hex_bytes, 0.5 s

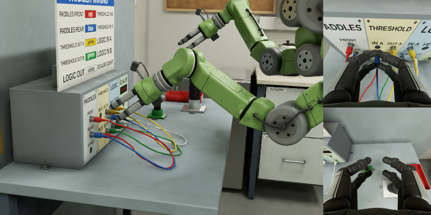R 98 135 1642, -77 62 17, 21 0 98, 26, tips 18 -21 147, 18 21 147, -18 21 146, -18 -21 147. L -121 288 1131, -78 60 17, 21 0 98, 0, tips 18 4 144, 18 -4 145, -18 -9 146, -18 10 146. Base. Camera 1300, 1 23 97, 100 -3 0

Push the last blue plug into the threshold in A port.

7FF8007FB800800800CB6800800800800800800800800800800800800818804818807753807FF2800800800800800800800800800800800800800800800
